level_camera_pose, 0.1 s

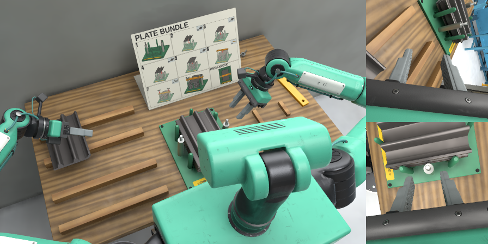R 206 919 668, -46 87 -19, -39 0 92, 41. L -285 930 576, 81 55 21, 58 -69 -43, 46. Base. Camera 1100, 2 83 56, 100 -3 0
R552730417454587481461500592041 L429733394581555521558431457046 B500500500

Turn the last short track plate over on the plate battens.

L412733394585546525552418476046
